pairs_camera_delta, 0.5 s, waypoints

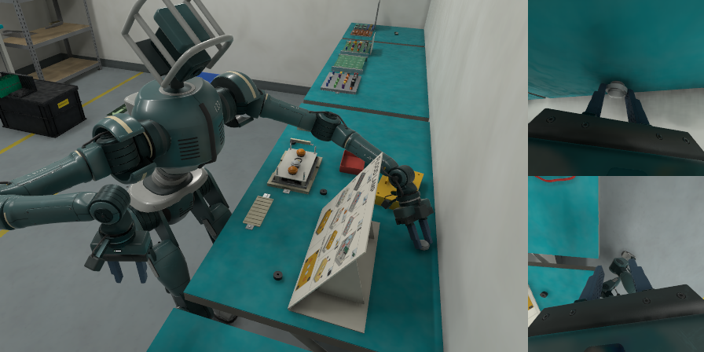R -299 226 844, -1 82 57, -100 -1 0, 44. L 480 199 1133, 30 95 -3, 87 -26 41, 35. Base. Camera 826, 2 -82 -57

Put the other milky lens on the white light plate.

L: position x=-1 y=-8 z=-3 rotation rx=+0.0 ry=+0.2 rz=+0.2 grip=-35 | base forward=+0 left=+0 turn_left=+0.0
